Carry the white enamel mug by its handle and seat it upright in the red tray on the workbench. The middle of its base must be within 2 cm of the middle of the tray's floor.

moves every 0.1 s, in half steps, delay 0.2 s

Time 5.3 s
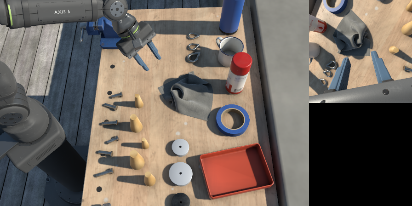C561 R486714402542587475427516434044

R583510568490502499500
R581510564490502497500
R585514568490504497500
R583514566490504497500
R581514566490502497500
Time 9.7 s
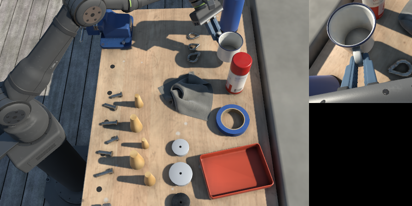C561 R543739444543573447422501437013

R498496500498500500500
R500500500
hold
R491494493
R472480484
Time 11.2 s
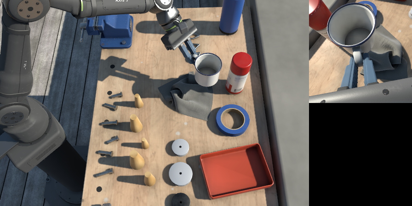C561 R519726407548574452429500429013

R510506392500496500500
R513508397500496498500
R515510395498494498500
R515512397498492500500
R519514399500490500500
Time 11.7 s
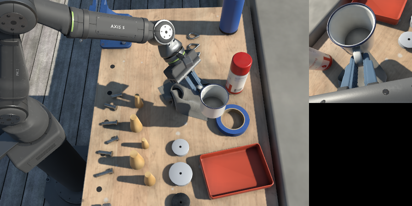C561 R521728377551573454433500426013

R523516398500488498500
R525512400498488498500
R531510397498486500500
R533510401500486500500
R534510403500488500500
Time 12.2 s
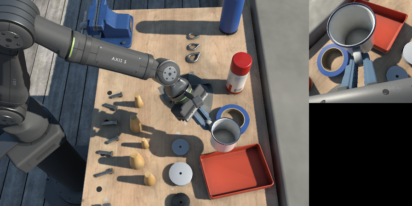C561 R527732349555573460442500419013

R528516422500486498500
R518528453500484498500
R508540481498486498500
R501548496
R500546500500498500500
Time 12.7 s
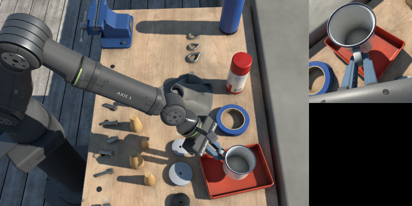C561 R534738329560573468453500412013

R500536500
R500524500
R500514500
R500508500
hold
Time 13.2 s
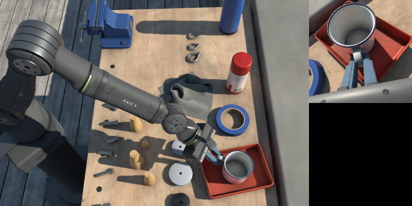C561 R534748329561573469455500411013

hold
R500502500500500502519
hold
hold
hold
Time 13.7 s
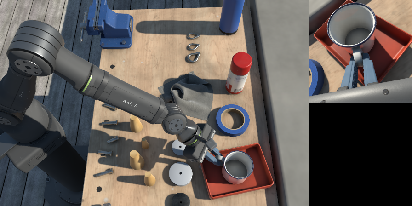C561 R534748329561573469455500411013

R498498502
R491488505
R483474508
R475454511
R474440514
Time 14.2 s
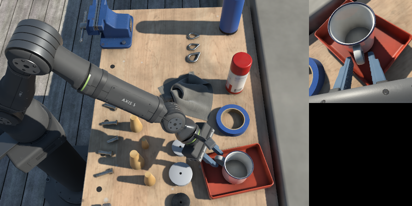C561 R533746329561573469455500411032

R477430513
R483430508
R491438505
R496454503
R498476500
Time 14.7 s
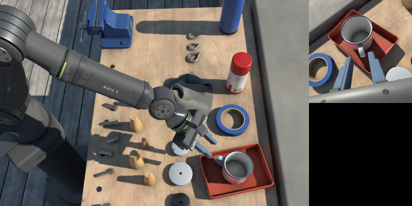C561 R527729332561573469455500411032

hold
R500500500
hold
hold
hold
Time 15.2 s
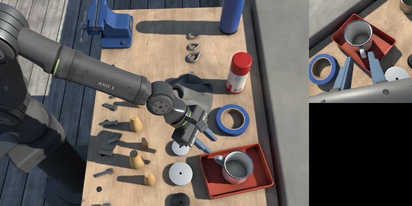C561 R527725333561573469455500411032

hold
hold
hold
hold
hold
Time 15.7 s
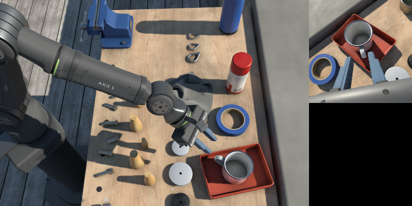C561 R527725333561573469455500411032

done
